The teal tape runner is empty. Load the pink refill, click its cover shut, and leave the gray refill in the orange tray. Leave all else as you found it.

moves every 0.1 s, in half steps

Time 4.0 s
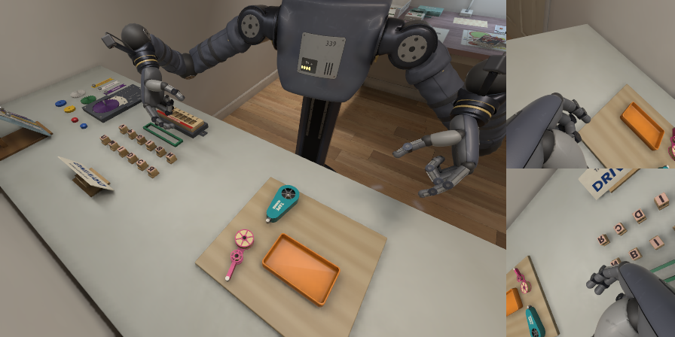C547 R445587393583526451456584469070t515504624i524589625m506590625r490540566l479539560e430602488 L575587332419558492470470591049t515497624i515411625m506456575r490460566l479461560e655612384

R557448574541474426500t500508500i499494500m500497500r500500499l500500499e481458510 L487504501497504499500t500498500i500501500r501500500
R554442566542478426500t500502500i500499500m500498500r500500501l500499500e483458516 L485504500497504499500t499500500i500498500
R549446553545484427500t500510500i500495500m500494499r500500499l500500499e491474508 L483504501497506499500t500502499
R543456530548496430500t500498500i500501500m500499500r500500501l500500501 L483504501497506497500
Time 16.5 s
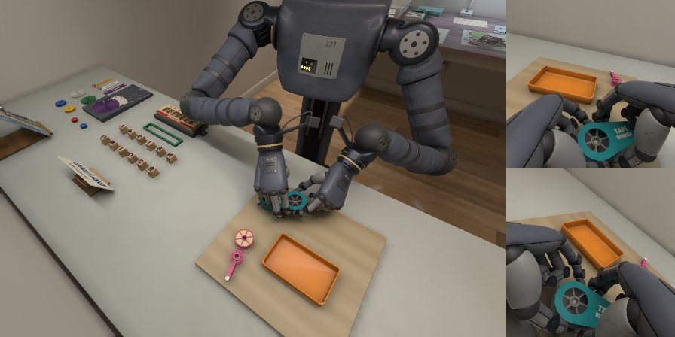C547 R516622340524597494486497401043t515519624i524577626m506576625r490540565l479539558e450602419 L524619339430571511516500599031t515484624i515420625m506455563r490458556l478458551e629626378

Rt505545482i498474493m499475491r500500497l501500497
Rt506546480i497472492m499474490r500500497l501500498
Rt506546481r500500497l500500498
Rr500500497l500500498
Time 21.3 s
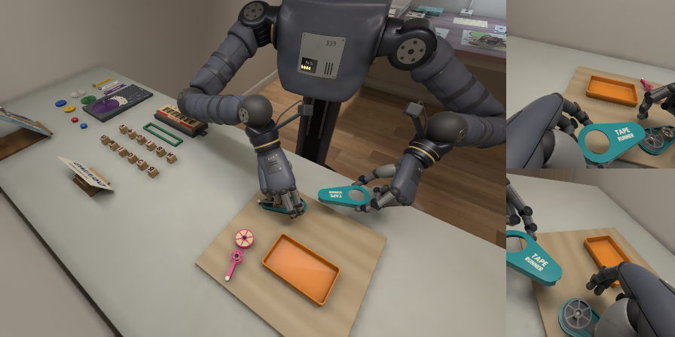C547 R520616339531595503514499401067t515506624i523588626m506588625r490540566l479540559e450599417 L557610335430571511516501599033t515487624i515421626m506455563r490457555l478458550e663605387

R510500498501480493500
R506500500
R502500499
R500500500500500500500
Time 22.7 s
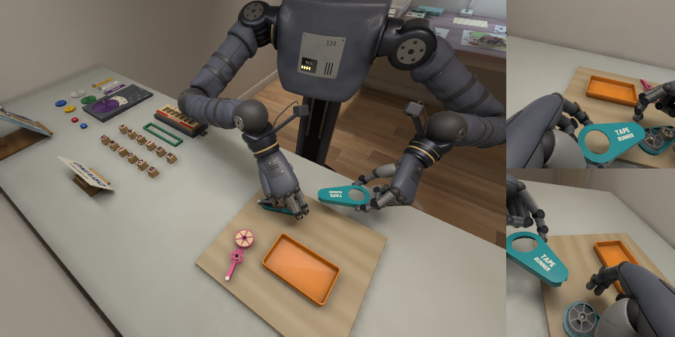C547 R522616339533594507522499403067t515506624i523589626m506587625r490541566l479540559e450599417 L557610335430571511516501599033t515487624i515421626m506455563r490457555l478458550e663605387

Rt500489500i495512500m498467481
Rt500485499i493514498m499461463
Rt500487498i494511497m501472459
hold
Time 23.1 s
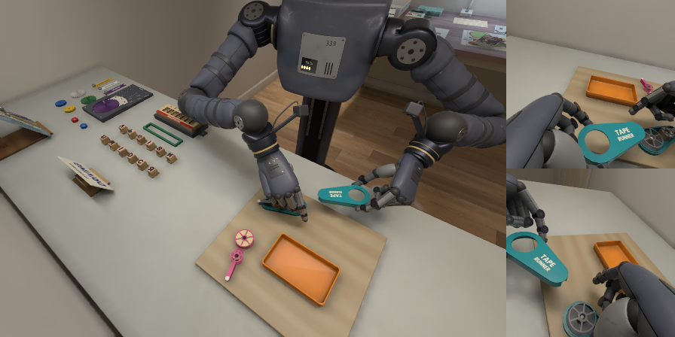C547 R522616339533594507522499403071t515489623i516604624m506544584r490540566l479540559e450599417 L557610335430571511516501599033t515487624i515421626m506455563r490457555l478458550e663605387

hold
Rm500499494
Rm500500495
Lt502485499
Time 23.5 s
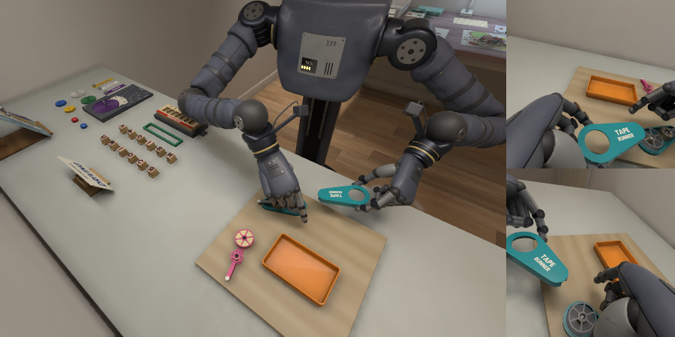C547 R522616339533594507522499403072t515487623i515606623m506543575r490540566l479540559e450599417 L557610335430571511516501599033t515487624i515421626m506455563r490457555l478458550e663605387

hold
hold
R503504501500498500500t500505501i500488502
R504506500500496500500t500512502i500481502
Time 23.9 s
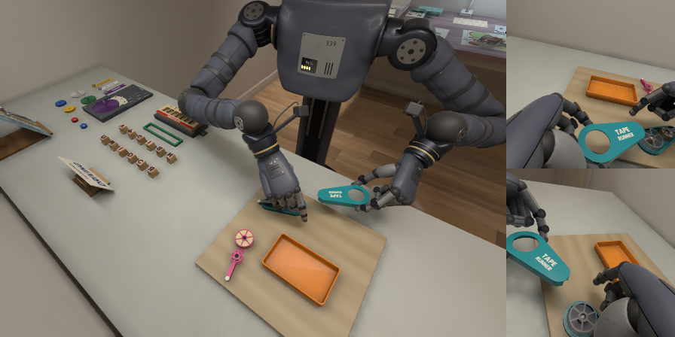C547 R522617339533594507523499403065t515491624i515598625m506543574r490541566l479540559e450599417 L557610335430571511516501599033t516487625i515421626m506455563r490457555l478458550e663605387

R504508500500496500500t500513501i500484501
R503508501500496500500t500513500i500489500
R502508499t500510500i500495500
R500508500t500501500
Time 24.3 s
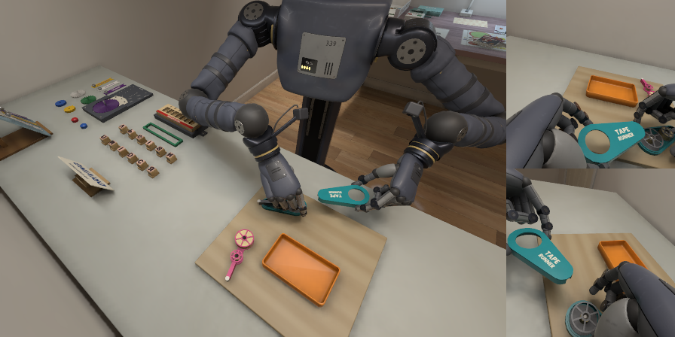C547 R523618339533594508526499403042t515506625i515584625m506543574r490540566l479540559e451600416 L557610335430571511516501599033t516487625i515421626m506455563r490457555l478458550e663605387

R500506500t500505500i500493500m500500499r500500499
R500506500t500503500i500499500m500501500r500499500
R500506500t500504500m500500501
R500504500t500501500i500501500r500500501
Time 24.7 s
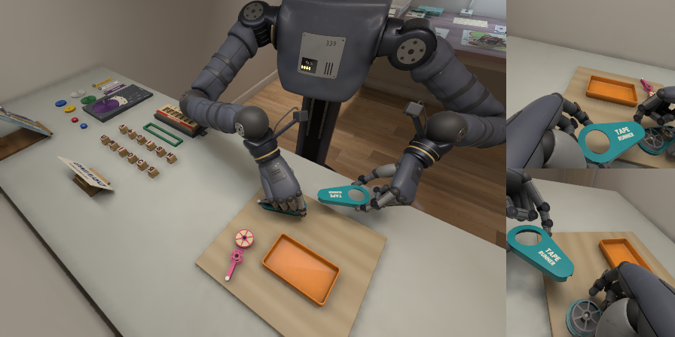C547 R523620339533594508526499403038t515509625i515582625m506543574r490540566l479540559e451600417 L557610335430571511516501599033t516487625i515421626m506455563r490457555l478458550e663605387

R500504500t500502500i500501500
R500504500
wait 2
Rt500503500i500496500
R501500502502500499500t500504500i500495500
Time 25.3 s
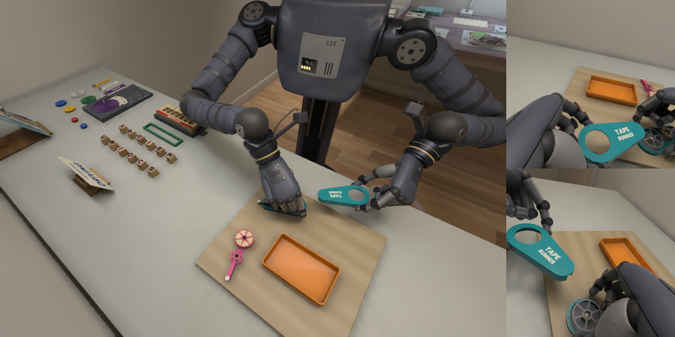C547 R523620339533594508526499403036t515511625i515581625m506543575r490540566l479540559e451601417 L557610335430571511516501599033t516487625i515421626m506455563r490457555l478458550e663605387

Rt500504500i500495500 Lt500485498
Rt500504500i500495500
Rt500504500i500495500
Rt500504500i500495500
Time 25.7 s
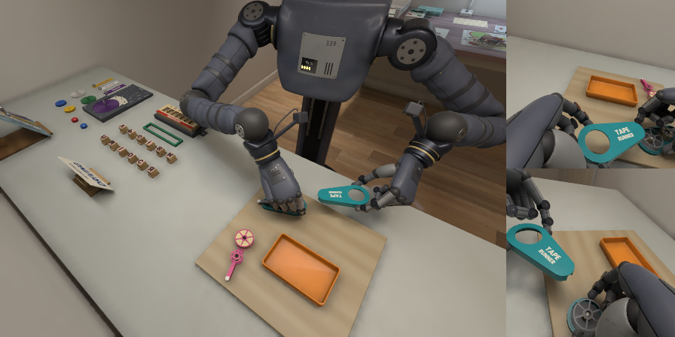C547 R523620339533594509526500403028t515516625i515575625m506543575r490540566l479540559e451601417 L557610335430571511516501599033t515487625i515421626m506455563r490457555l478458550e663605387

Rt500504500i500495500
Rt500504500i500495500
Rt500502500i500498500
Rt500506499i500494499m500500498r500500498l500500499
Rt501508498i501493498m500500497r500500497l500500497
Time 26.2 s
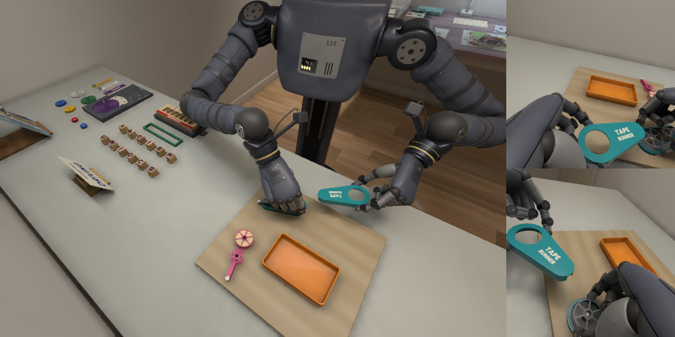C547 R523620339533594509526500403023t515519625i515572626m506543573r490540565l479540559e451601417 L557610335430571511516501599033t515487625i515421626m506455563r490457555l478458550e663605387

Rt501509498i501491498m500500497r500500497
R500494500t500509499m500500497r500500497l501500498
R500486500i500491499m500500497r500500497l501501498
R500482500t500509499m500500497r500500497l501501498
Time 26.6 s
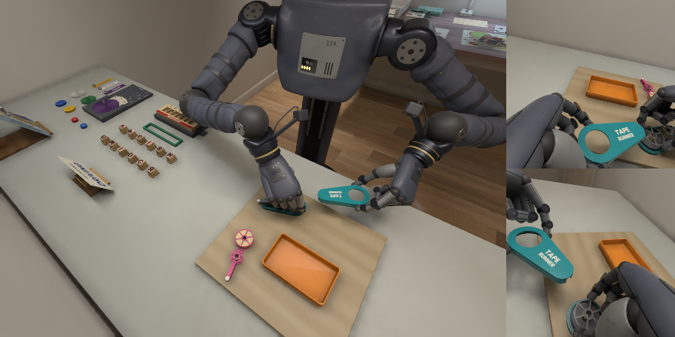C547 R523618339533594509526500403023t515520624i515571626m506543569r490540561l479540555e451600417 L557610335430571511516501599033t515487625i515421626m506455563r490457555l478458550e663605387

R498484501i501490498m500500497r500500497l500500498
R498480501t501510498m500500497r500500497l500500498
R500476500m500500497l500500498
R503484501t501511498m501500497r500501498l500501498
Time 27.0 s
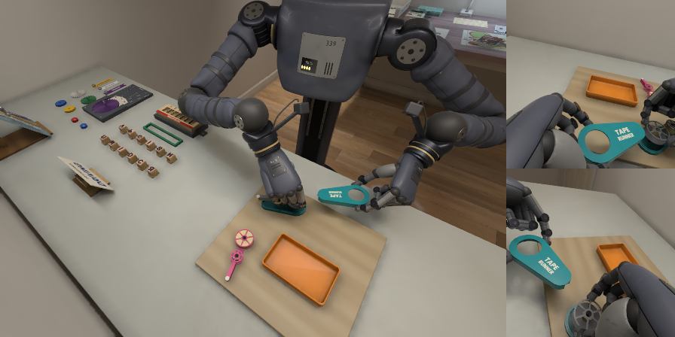C547 R523614339534594509525500403022t515520624i515571625m506543565r490540558l479541553e451598415 L557610335430571511516501599033t515487625i515421626m506455563r490457555l478458550e663605387

R501494502i501490498m500501498
Ri501489498m500501498r500501499l500501499
Rm500501499r500501499
R500498496t501512498m500501499
R503490477500508500500r499501499
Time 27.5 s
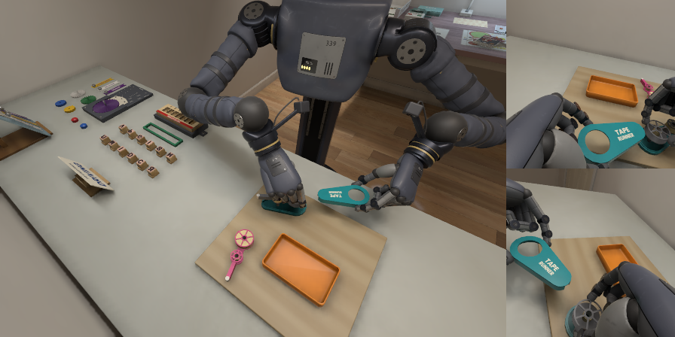C547 R523614339533594509526500403023t515520624i515571625m506545563r490541557l478542551e451598415 L557610335430571511516501599033t515487625i515421626m506455563r490457555l478458550e663605387

R506484452500518500500i502488497r499501499
R508486427500526500500r500501499
R511492408498532501500t501513498r500501499
R513498401498536501500t501514497i502487497
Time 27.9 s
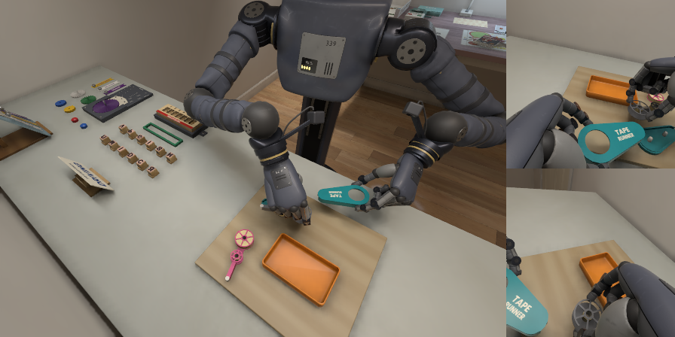C547 R525611324535594503508500400023t515520624i515571625m506545563r490542556l478542551e459594407 L557610335430571511516501599033t515487625i515421626m506455563r490457555l478458550e663605387

R514500399498536501500
R514500399498536501500e570460449
R514504405499536503500t501514498e565442453
R509508424498528501500e551446466
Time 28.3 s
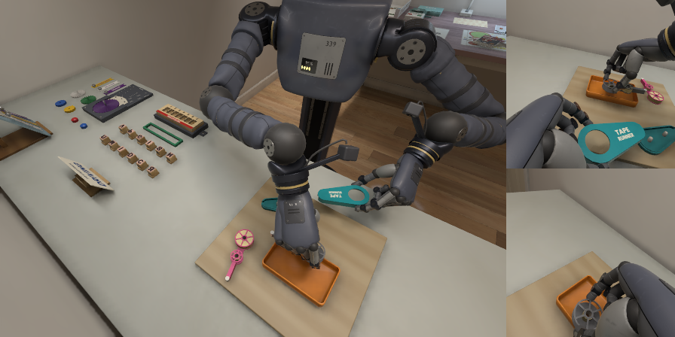C547 R528612302533594494481501402023t515520624i516571625m506545563r490543556l478542551e474585396 L557610335430571511516501599033t515487625i515421626m506455563r490457555l478458550e663605387

R505512450498518501500e538462477
R501510476498510501500e519482490
R499502492
hold
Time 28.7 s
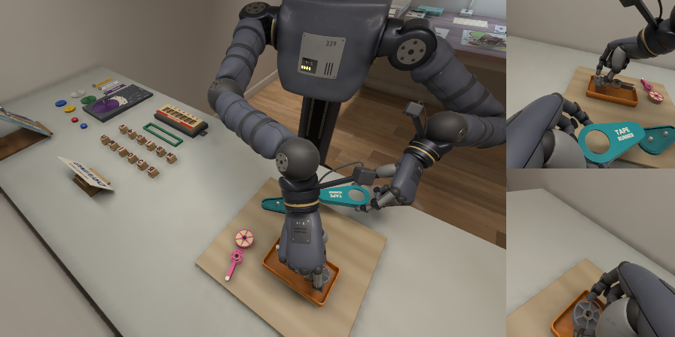C547 R528613294533594491473500404023t515520625i516571625m506545563r490543556l478542551e479580393 L557610335430571511516501599033t515487625i515421626m506455563r490457555l478458550e663605387

hold
R498516501e496498500
R497532499e494500502
R497530499e496500502
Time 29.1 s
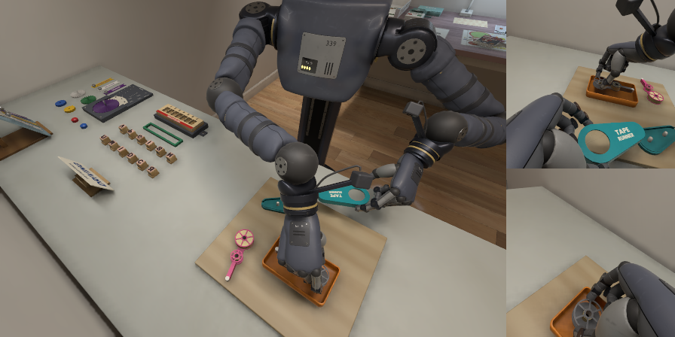C547 R528617294532594490473499404023t515520625i516571625m506545563r490543556l478542551e478580393 L557610335430571511516501599033t515487625i515421626m506455563r490457555l478458550e663605387

R500522500e496500502
R501512502e496500502
hold
hold
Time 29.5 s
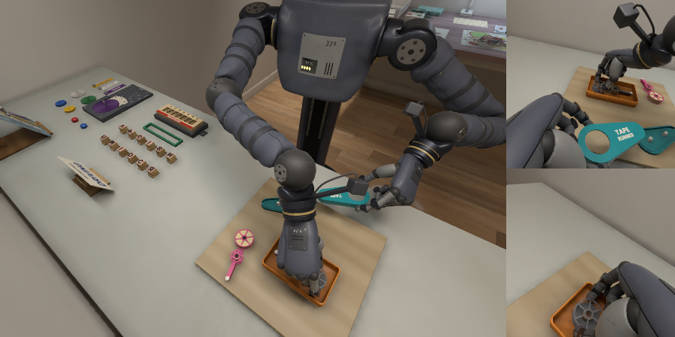C547 R528620294533594490473499404023t515520625i516571625m506545563r490543556l478542551e478580393 L557610335430571511516501599033t515487625i515421626m506455563r490457555l478458550e663605387

hold
Rt501507499i500493499
Rt499500500i500499500
Rt500499500i500501500
Rt500497500i500503500
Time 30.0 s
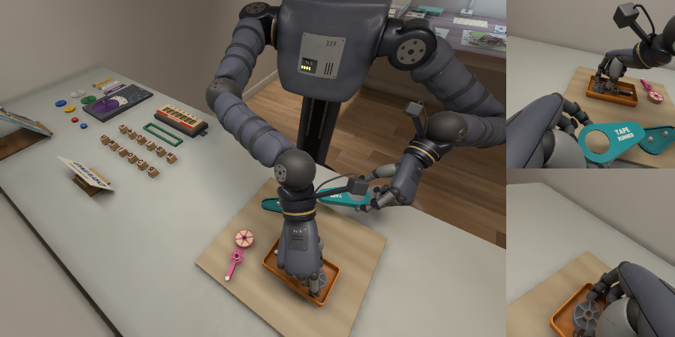C547 R528620294533594490473499404025t515518625i515572626m506545563r490543556l478542551e478580393 L557610335430571511516501599033t515487625i515421626m506455563r490457555l478458550e663605387

Rt500497500i500504500
Rt500497500
Rt500499500i500502500m500499504r500500503l500498502
Ri500502500m500499506r500499503l501498503
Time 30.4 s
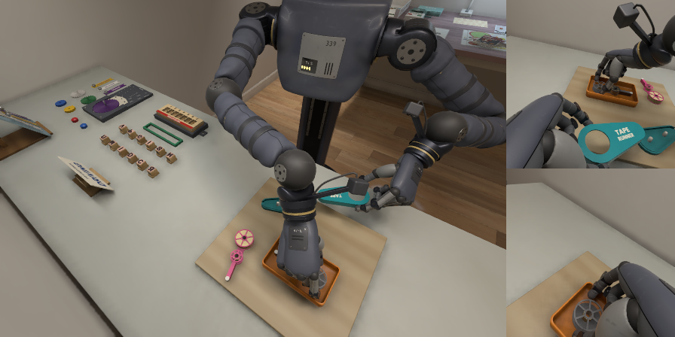C547 R528620294533594490473499404030t515515625i515576626m506545564r490543556l478541552e478580393 L557610335430571511516501599033t515487625i515421626m506455563r490457555l478458550e663605387

Rm500500506r500498507l501498506
Rm500500506r500499504
Rm500500505r500500504l500499503
R500498500m500499504r500500502l500500502
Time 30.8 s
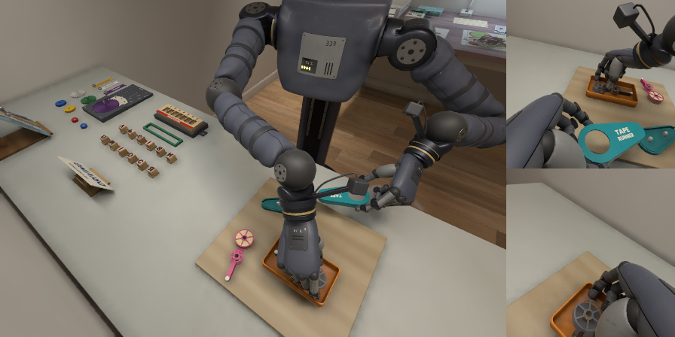C547 R528620294533594490473499404030t515516625i515577626m506544572r490541563l479539557e478580393 L557610335430571511516501599033t515487625i515421626m506455563r490457555l478458550e663605387

R500490500r500500502e495480498
R500476500m500500501r500500502l500500501e491464495
R498466501l500500501e491460495
R498466501r500499501e492460497
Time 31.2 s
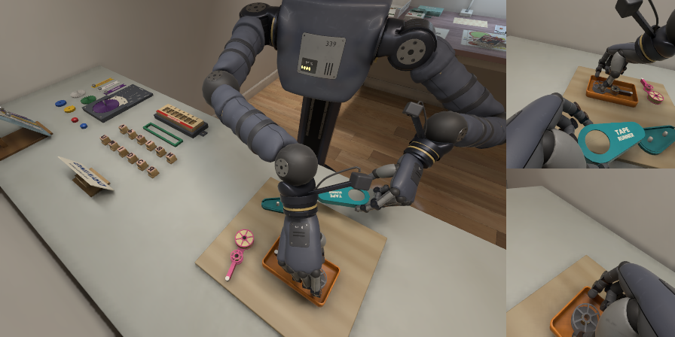C547 R528615294532594490473499404030t515516625i515577626m506543574r490541565l478539559e477574392 L557610335430571511516501599033t515487625i515421626m506455563r490457555l478458550e663605387

R498476501r500499501e495472498
R500490500e499486498
Re500494500
hold
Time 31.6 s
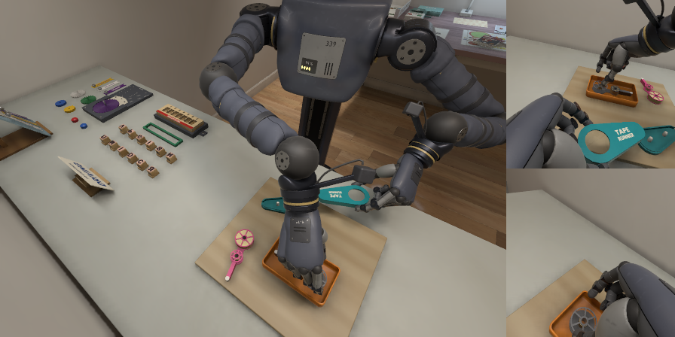C547 R528612294533594490473499404030t515516625i515577626m506544574r490540566l478539559e476569392 L557610335430571511516500599033t515487625i515421626m506455563r490457555l478458550e663605387

hold
R477494512500484500500t500494500i499507500
R454488524499464498500
R432488535499448498500t500495500i500505500
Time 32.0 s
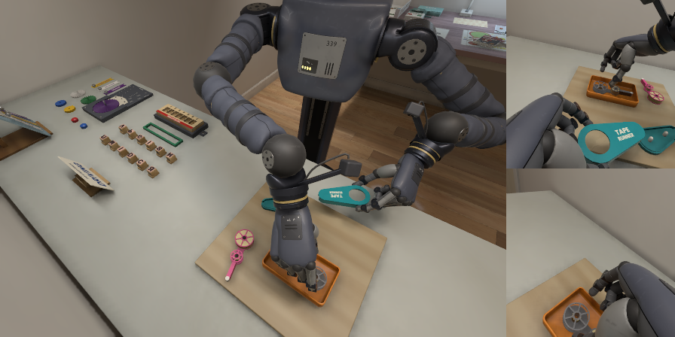C547 R523611297534594494485499401037t515511625i515583626m506544574r490540566l478539559e470570394 L557610335430571511516501599033t515487625i515421626m506455563r490457555l478458550e663605387

R419492545500440500500
R414498547500434500500
R414502547500432500500
R415504547499432498500
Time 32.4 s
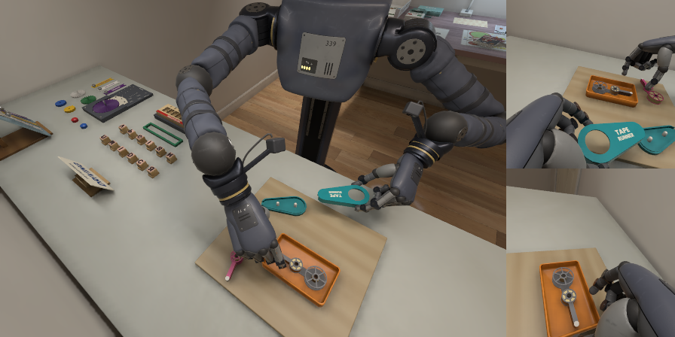C547 R505610308532594510532499405039t515510625i515584626m506544574r490540566l478539559e458575401 L557610335430571511516501599033t515487625i515421626m506455563r490457555l478458550e663605387

R421504544499436498500
R443518535500452500500
R466530523500470500500
R485524511500486500500
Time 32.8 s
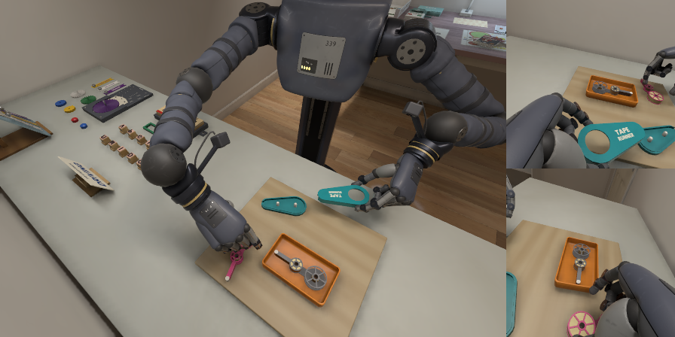C547 R492614315528594521564498423039t515510625i515584626m506544574r490540566l478539559e459576401 L557610335430571511516501599033t515487625i515421626m506455563r490457555l478458550e663605387

hold
hold
hold
R500514500501498502500
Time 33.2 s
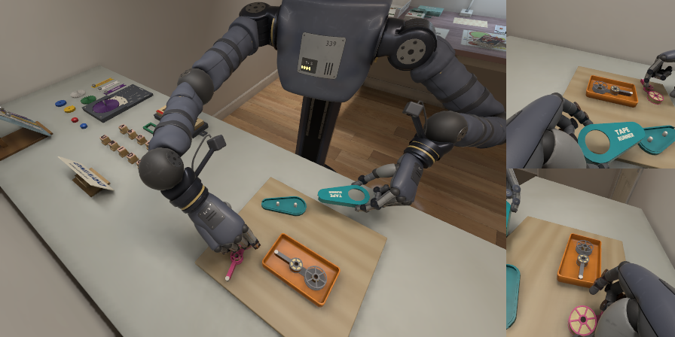C547 R491615316527594521565498424039t515510625i515584626m506544574r490540566l478539559e459577401 L557610335430571511516501599033t515487625i515421626m506455563r490457555l478458550e663605387

R497526499
R497528499
R500522500
R501514502
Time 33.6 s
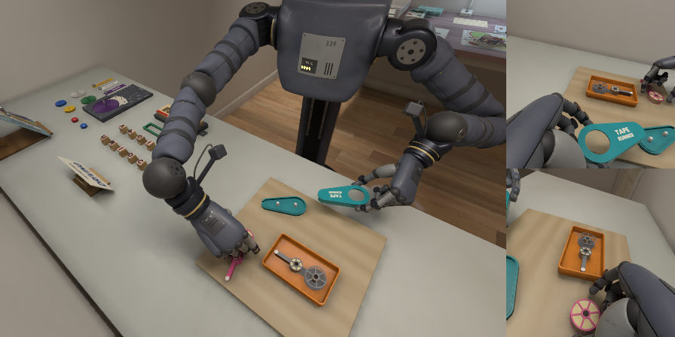C547 R491621316527594522566499425039t515510625i515584626m506544574r490540566l478539559e461579400 L557610335430571511516501599033t515487625i515421626m506455563r490457555l478458550e663605387

R500504500498498501500
hold
R500498500500500500500
Rt501505500i500497500
Ri500496500
